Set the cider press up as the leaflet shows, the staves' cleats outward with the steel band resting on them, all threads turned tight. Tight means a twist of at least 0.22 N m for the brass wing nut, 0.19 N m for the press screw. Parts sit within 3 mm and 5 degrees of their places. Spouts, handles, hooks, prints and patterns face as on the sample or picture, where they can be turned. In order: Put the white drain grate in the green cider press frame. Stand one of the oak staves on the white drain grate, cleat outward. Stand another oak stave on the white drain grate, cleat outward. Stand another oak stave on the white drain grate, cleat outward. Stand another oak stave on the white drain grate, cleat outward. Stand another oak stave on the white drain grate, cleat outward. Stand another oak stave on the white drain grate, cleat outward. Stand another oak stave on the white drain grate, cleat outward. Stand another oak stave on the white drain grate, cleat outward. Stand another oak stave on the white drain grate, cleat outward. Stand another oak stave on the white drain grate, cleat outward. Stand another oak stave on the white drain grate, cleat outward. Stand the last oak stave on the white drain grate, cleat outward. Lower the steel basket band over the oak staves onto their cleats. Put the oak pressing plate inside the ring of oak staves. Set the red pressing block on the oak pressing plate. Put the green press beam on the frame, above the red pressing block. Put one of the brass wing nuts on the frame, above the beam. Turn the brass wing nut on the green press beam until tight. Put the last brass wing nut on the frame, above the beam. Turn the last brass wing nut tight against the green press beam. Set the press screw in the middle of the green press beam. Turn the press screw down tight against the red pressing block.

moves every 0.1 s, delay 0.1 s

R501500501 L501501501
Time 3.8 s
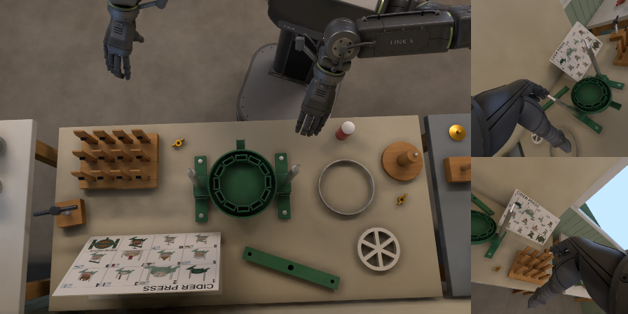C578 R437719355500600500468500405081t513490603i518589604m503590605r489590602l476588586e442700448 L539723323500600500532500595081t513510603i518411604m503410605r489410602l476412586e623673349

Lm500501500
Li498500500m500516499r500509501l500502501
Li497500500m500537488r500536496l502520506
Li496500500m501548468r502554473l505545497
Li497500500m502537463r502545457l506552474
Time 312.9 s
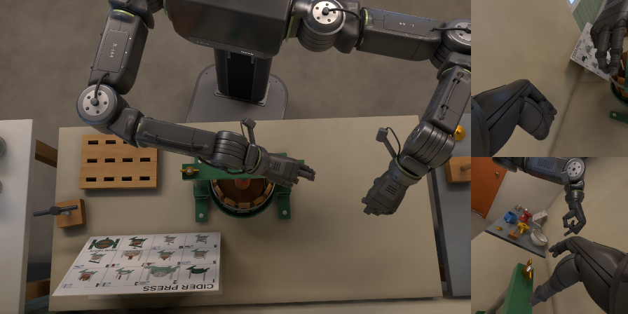C578 R532735290534594499590468471081t513491604i519589604m505587605r492534556l482532550e426709319 L571724271495600492555510583000t518463567i515460605m505463562r492466555l481468550e622705355

Rm500503500
R495500501500501500500t500505501i501494501m500495500
R484499499500503501500t500511501i501489501m500489500e487493503
R469498497500506502500t500515501i500487501m500488500e474492508
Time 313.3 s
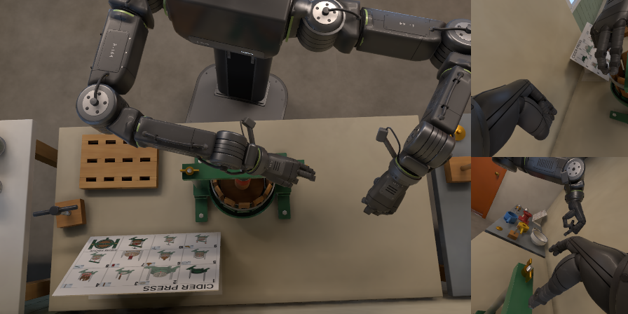C578 R531734289533594498590468470077t512495604i520583605m505584605r492534556l482532550e425709319 L572724271495600492555510583000t518463567i515460605m505463562r492466555l481468550e622705355

R449498492500509503500t500512500i500489500m500489500e460491514
R432499488500512504500t500511500i500489500m500488500e449492521
R421501484501514505500i500496500m500495500e444493527
R416504481501516505500t500502500i500500499m500499500e445494531
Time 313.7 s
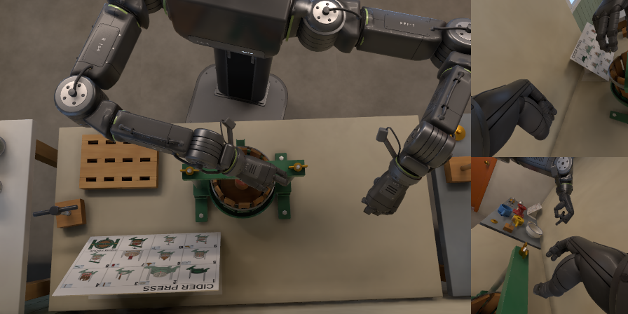C578 R512734285530595495587471460049t512509605i520570606m505571606r492534556l482532550e410706325 L571724271495600492555510583000t518463567i515460605m505463562r492466555l481468550e622705355

R414508479502517505500t500502500i500498500m500497500
R414511476502517505500t501517497i499491499m500490498r500500499l500501499
R414515473502517505500t500499500i500499500m500499500
R415519472502516506500t500498500i500499500m500499500r500500501l501500500
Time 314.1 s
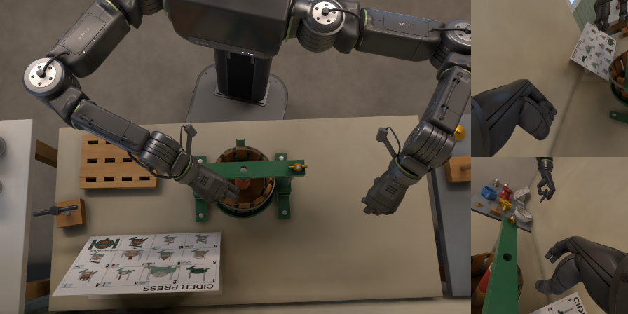C578 R484737277523597491579476443034t513519604i519565605m505565605r492534555l482533549e394707335 L571724271495600492555510583000t518463567i515460605m505463562r492466555l481468550e622706355

R416522472502516506500m500503501r500500501e473504526
R416524473503517506500l500500501e477505525
R416525477503517505500e479503524
R415525481503517505500
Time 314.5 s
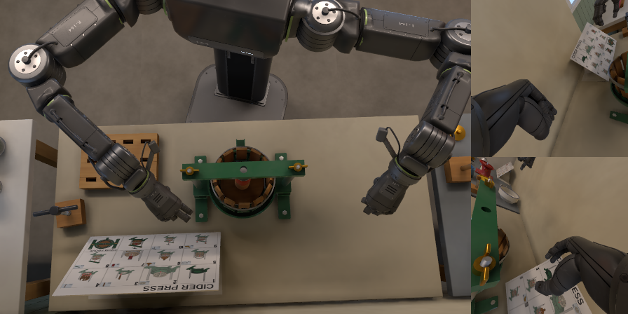C578 R457744267516598491568482429044t513511604i520567605m505568605r492534556l482533550e386709344 L571724271495600492555510583000t518463567i515460605m505463562r492466555l481468550e622705355

R414526487503517505500
R413526492503517505500
R413526498503517505500
R413526503503517504500e484504526
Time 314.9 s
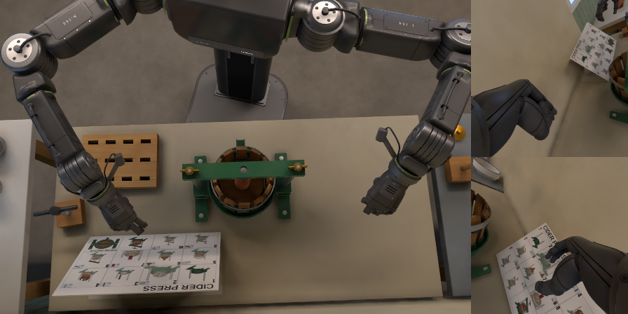C578 R429752263510599492554488417044t513511604i520567605m505568605r492534556l482533550e379711352 L571724271495600492555510583000t518463567i515460605m505463562r492466555l481468550e622705355

R413525507504517504500
R414526511504517504500
R414527514504517504500
R415529516504517504500
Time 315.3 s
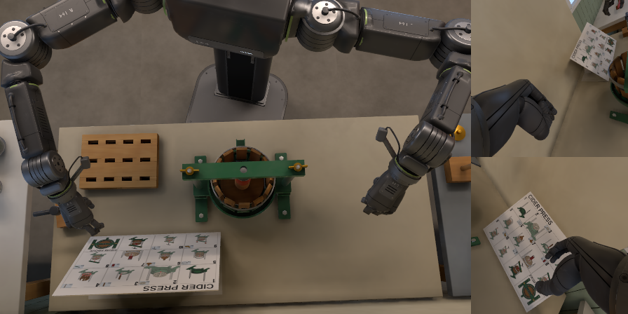C578 R401761265505600495538493408044t513511604i520567605m505568605r492534556l482533550e375713361 L571724271495600492555510583000t518463567i515460605m505463562r492466555l481468550e622705355

R417532517504517504500e493505517
R421537516504516503500
R430543514503512502500
R444547512502508502500
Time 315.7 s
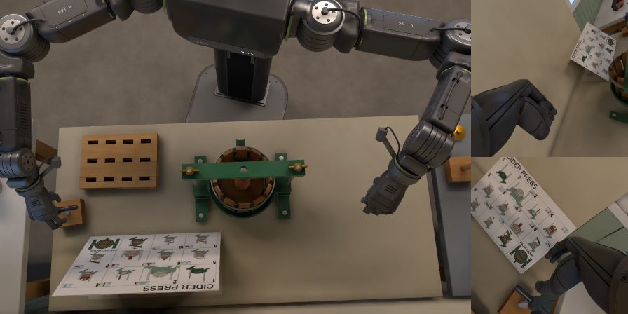C578 R374772269501600499521499402044t513511604i520567605m505568605r492534556l482533550e373716365 L571724271495600492555510583000t518463567i515460605m505463562r492466555l481468550e622706355

R464546508
R482540505
R494526502
hold
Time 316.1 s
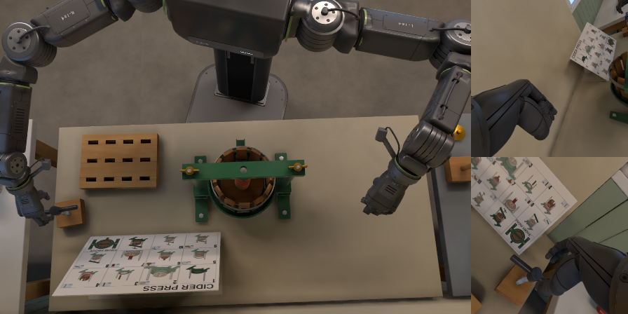C578 R365785271500600500518500402044t513511604i520567605m505568605r492534556l482533550e375722363 L571724271495600492555510583000t518463567i515460605m505463562r492466555l481468550e622706355

R500505501
R500502501
hold
hold
hold
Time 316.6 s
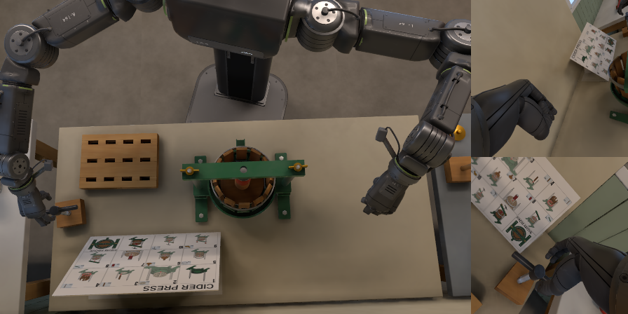C578 R365786271500600500518500402044t513511604i520567605m505568605r492534556l482533550e375723363 L571724271495600492555510583000t518463567i515460605m505463562r492466555l481468550e622706355

hold
R501500500
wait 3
R501511501500501500500
R501521501500502500500
R501528501
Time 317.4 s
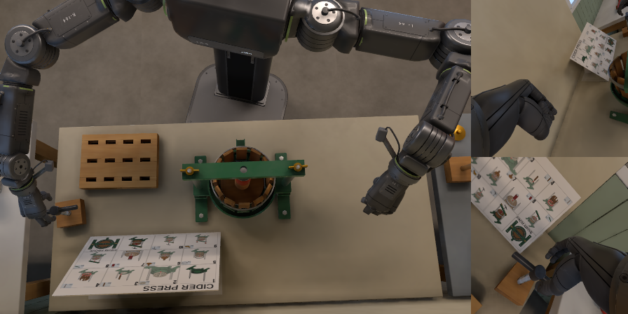C578 R365789271500600500517500401044t513511604i520567605m505568605r492534556l482533550e375724363 L571724271495600492555510583000t518463567i515460605m505463562r492466555l481468550e622706355

R500528501
R500520501500501500500
R500512502
hold
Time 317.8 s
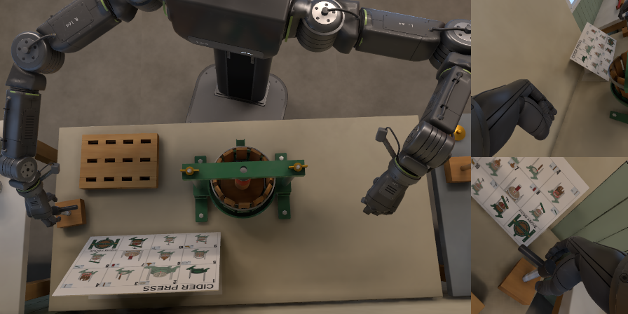C578 R365796271500600500516500401044t513511604i520567605m505568605r492534556l482533550e377727361 L571724271495600492555510583000t518463567i515460605m505463562r492466555l481468550e622706355

hold
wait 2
Rt502513500i498495500m498494500
Rt501514500i500493500m497493500
Rt502519498i500490499m498490498
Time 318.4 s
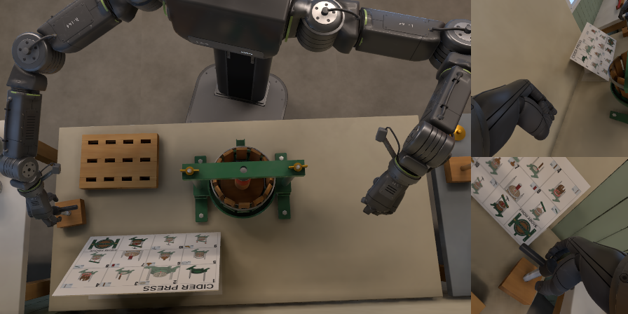C578 R365796271500600500516500401037t513516605i519565605m504565606r492534556l482533550e377728361 L571724271495600492555510583000t518463567i515460605m505463562r492466555l481468550e622706355

Rt502518496i500490498m500490497
Rt503518496i499490498m500491497
Rt502519494m500491496
Rt500519494i499490497
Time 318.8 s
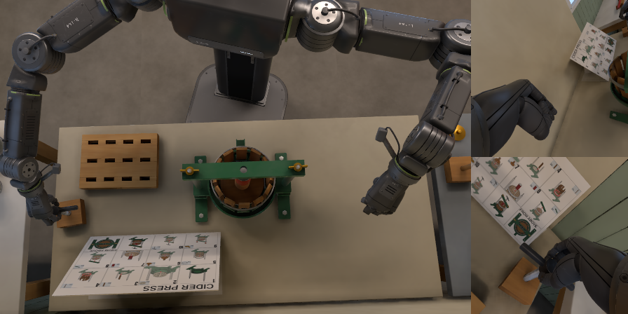C578 R365796271500600500516500401021t515527604i519559605m503559604r492534556l482533550e377728361 L571724271495600492555510583000t518463567i515460605m505463562r492466555l481468550e622706355

Rt499520493i499490497
Rt498520493
Rm501492497
Rt500520493m501491497
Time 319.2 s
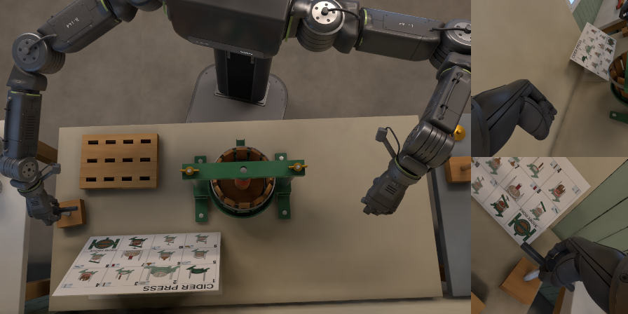C578 R365796271500600500516500401020t514527605i519559605m502560604r492534556l482533550e377728361 L571724271495600492555510583000t518463567i515460605m505463562r492466555l481468550e622706355

hold
hold
R500486500
R500471500e493481505
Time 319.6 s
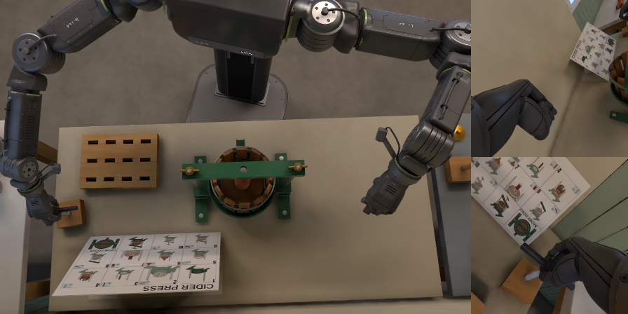C578 R366796271500600500516500401020t514527605i519559605m502560604r492534556l482533550e377727361 L571724271495600492555510583000t518463567i515460605m505463562r492466555l481468550e622706355

R500456500
R500450502
R500462502
hold
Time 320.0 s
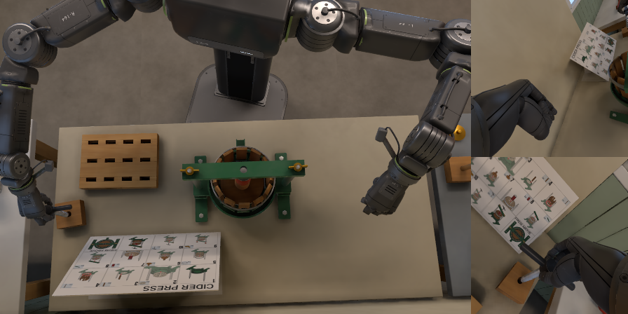C578 R365782271500600500516500401020t514528605i519559605m502560604r492534556l482533550e374720364 L571724271495600492555510583000t518463567i515460605m505463562r492466555l481468550e622706355

R500492501
hold
hold
hold
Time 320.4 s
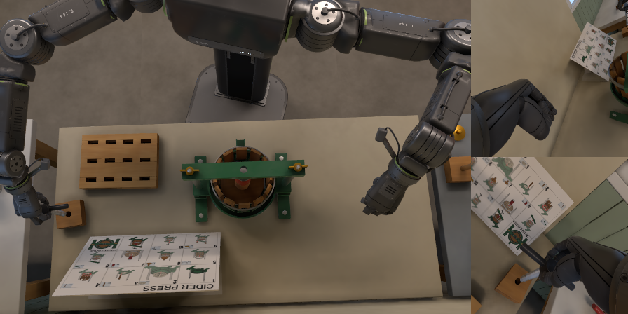C578 R365780271500600500516500401020t514528605i519559605m502560604r492534556l482533550e374719365 L571724271495600492555510583000t518463567i515460605m505463562r492466555l481468550e622706355

B497503500
B488511499
B476522498
B467530498
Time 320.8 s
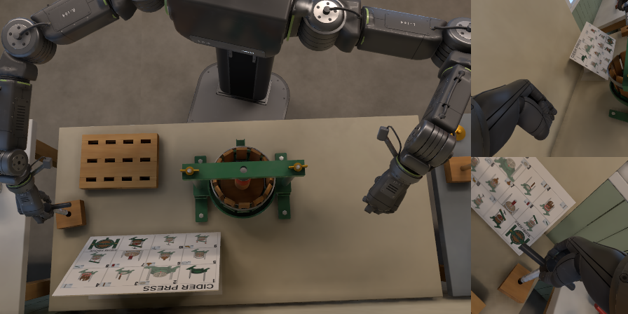C578 R369781275500600500515500401020t514528605i519559605m502560604r492534556l482533550e379719369 L575724274496600492555509583000t518463567i515460605m505463562r492466555l481468550e627706359

B463534498
B465533498
B472527498
B483516499
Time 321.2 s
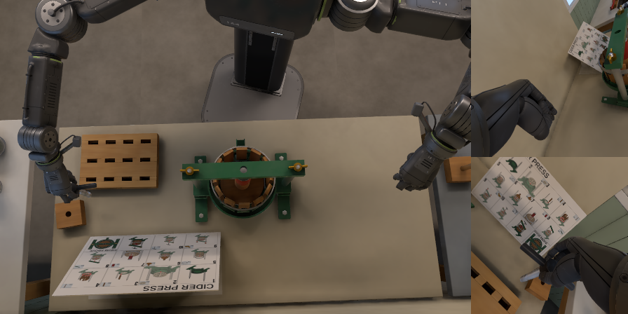C578 R388779288499600500515500401020t514528605i519559605m502560604r492534556l482533550e396719380 L593724286494599491555510583000t518463567i515460605m505463562r492466555l481468550e644706369

hold
hold
hold
hold
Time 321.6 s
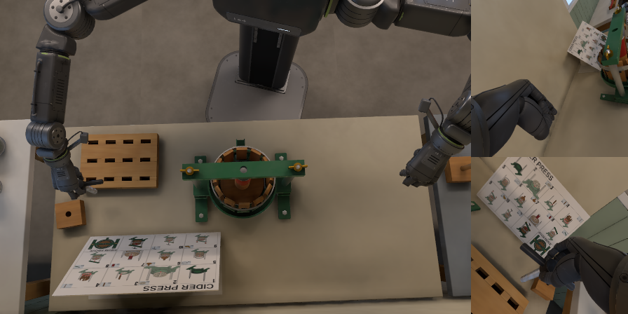C578 R388780288500600500515500401020t514528605i519559605m502560604r492534556l482533550e397719382 L593724286495600492555510583000t518463567i515460605m505463562r492466555l481468550e645706370

hold
hold
hold
hold
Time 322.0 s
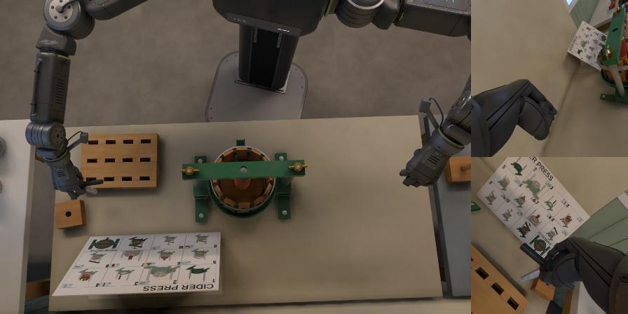C578 R388780288500600500515500401020t514528605i519559605m502560604r492534556l482533550e397719382 L594724286495600492555510583000t518463567i515460605m505463562r492466555l481468550e645706370

R506495502
R514489505
R525479508
R537470511
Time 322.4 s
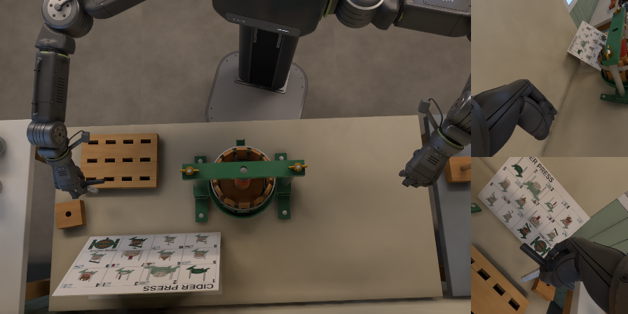C578 R392777289500600500515500401020t514528605i519559605m502560604r492534556l482533550e396718384 L594724286495600492555510583000t518463567i515460605m505463562r492466555l481468550e645706370

R549461514500501500500
R559454516
R565449517500502500500
R567447517500502499500
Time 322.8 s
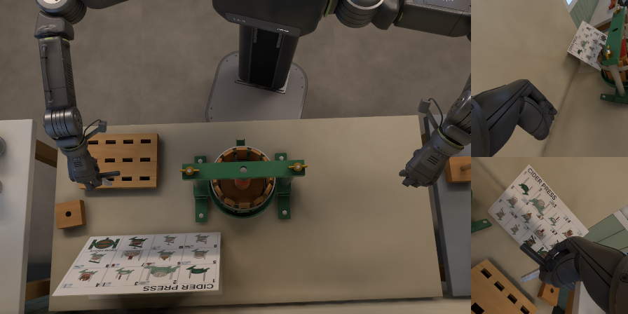C578 R409764294499600500514500401020t514528605i519559605m502560604r492534556l482533550e394712390 L594724286495600492555510583000t518463567i515460605m505463562r492466555l481468550e645706370

R568446517500503499500
R568446517e502479495
R569446516500502500500
R569446516500502500500
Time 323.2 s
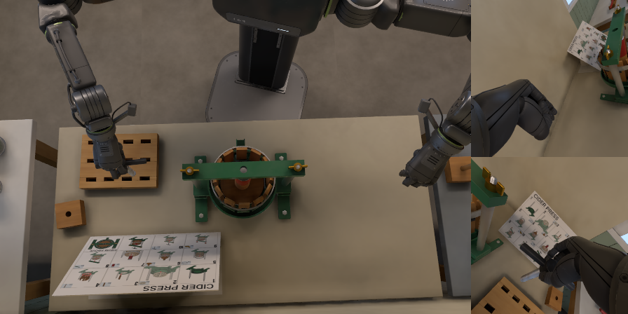C578 R431746299500600500511500401020t514527605i519559605m502560604r492534556l482533550e394706390 L594724286495600492555510583000t518463567i515460605m505463562r492466555l481468550e645706370

R570447515500503500500
R571447513e515470466
R571448511501502499500e521453465
R572448509501502499500e529437466
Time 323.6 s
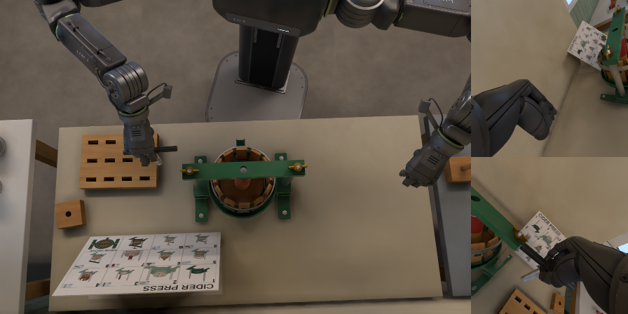C578 R453729304500600499508499400020t514527605i519559605m502560604r492534556l482533550e398697380 L594724286495600492555510583000t518463567i515460605m505463562r492466555l481468550e645706370

R571450505501503500500e538425470
R570453501500503500500e548421474
R568457492500503500500e556429474
R568461484500503500500e563439473
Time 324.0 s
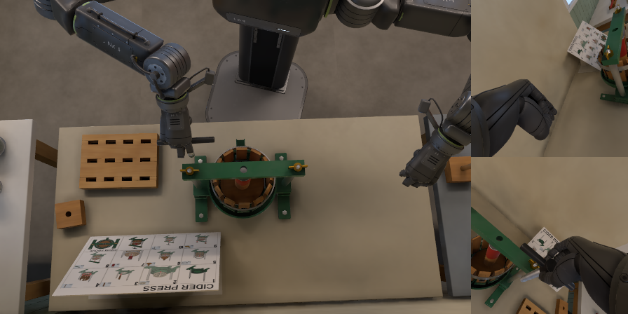C578 R476714304500600500505500400020t514527605i519559605m502560604r492534556l482533550e412673371 L594724286495600492555510583000t518463567i515460605m505463562r492466555l481468550e645705370

R568466477500503500500e567451472
R565473475499503500500e566465471
R555486478e554480474
R541499483499502499500e540493478
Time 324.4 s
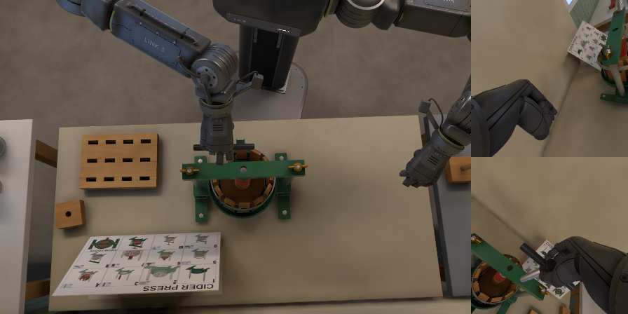C578 R497705296499600501501501400020t514528605i519559605m502560604r492534556l482533550e433660362 L594724286495600492555510583000t518463567i515460605m505463562r492466555l481468550e645706370

R524513490e523501484
R511522495
R504520499
hold
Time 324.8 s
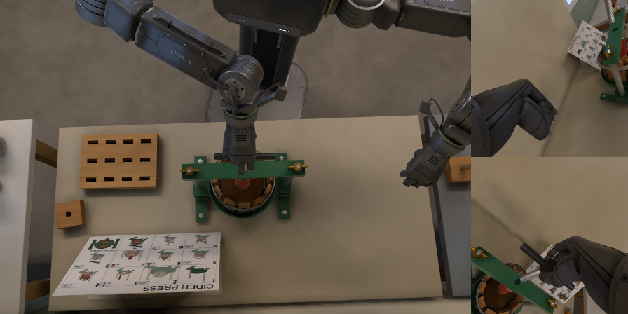C578 R504710293500600501500501400020t514527605i519559605m502560604r492534556l482533550e439661357 L594724286495600492555510583000t518463567i515460605m505463562r492466555l481468550e645706370

R500504502499500500500
hold
R499500502
hold
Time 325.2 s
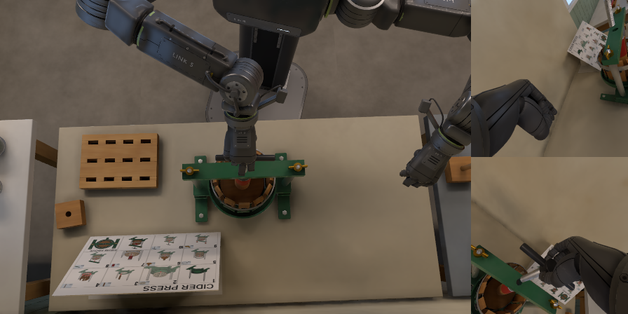C578 R504711294500600500500500400020t514527605i519559605m502560604r492534556l482533550e439661357 L594724286495600492555510583000t518463567i515460605m505463562r492466555l481468550e645706370

R499500501501500500500
R499501502503500500500
R499502502
R499504502502499500500
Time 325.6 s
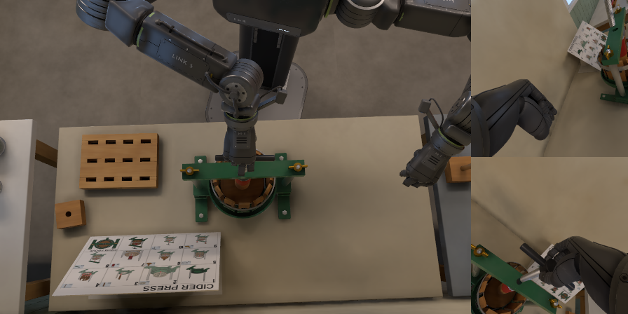C578 R504712294500600502500502400020t514527605i519559605m502560604r492534556l482533550e439661356 L594724286495600492555510583000t518463567i515460605m505463562r492466555l481468550e645706370

R499506502
R499507502
R499507502
R499507501
